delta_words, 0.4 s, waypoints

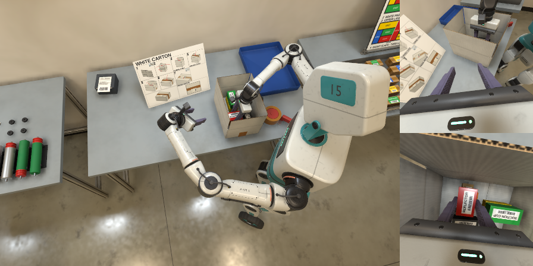R 219 1183 664, -17 99 -3, -21 0 98, 53. L 0 1009 568, 48 71 52, 73 0 -68, 70. Base. Camera 1264, 1 91 42, 100 -1 0

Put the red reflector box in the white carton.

R down 7 tipaway 0 close 10 L right 0 B500500500
